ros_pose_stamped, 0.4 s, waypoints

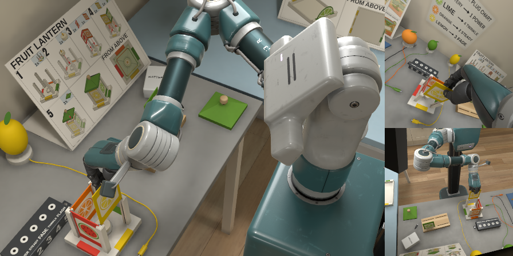R 454 -7 247, 10 3 -99, 99 -11 9, 0, tips 15 38 124, 24 52 126, 6 53 125, -10 41 61, -22 40 55. Base. Camera 40 424 1092, 28 -58 -76, -90 -43 0
pose: {position: {x: 0.4540, y: -0.0069, z: 0.2469}, orientation: {x: 0.745, y: 0.665, z: 0.048, w: 0.021}}
gripper: {position: 0.0000}
thumb: {thumb_x: 0.0147, thumb_y: 0.0383, thumb_z: 0.1238}
index: {index_x: 0.0240, index_y: 0.0517, index_z: 0.1258}
middle: {middle_x: 0.0064, middle_y: 0.0528, middle_z: 0.1250}
ring: {ring_x: -0.0100, ring_y: 0.0409, ring_z: 0.0608}
little: {little_x: -0.0218, little_y: 0.0403, little_z: 0.0553}
base: {forward: 0.0000, left: 0.0000, turn_left: 0.000}

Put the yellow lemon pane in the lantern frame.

pose: {position: {x: 0.4542, y: -0.0080, z: 0.1782}, orientation: {x: 0.745, y: 0.665, z: 0.049, w: 0.016}}
thumb: {thumb_x: 0.0156, thumb_y: 0.0416, thumb_z: 0.1225}
index: {index_x: 0.0235, index_y: 0.0496, index_z: 0.1251}
middle: {middle_x: 0.0062, middle_y: 0.0508, middle_z: 0.1241}
ring: {ring_x: -0.0100, ring_y: 0.0410, ring_z: 0.0610}
little: {little_x: -0.0213, little_y: 0.0394, little_z: 0.0560}
base: {forward: 0.0000, left: -0.0002, turn_left: 0.000}
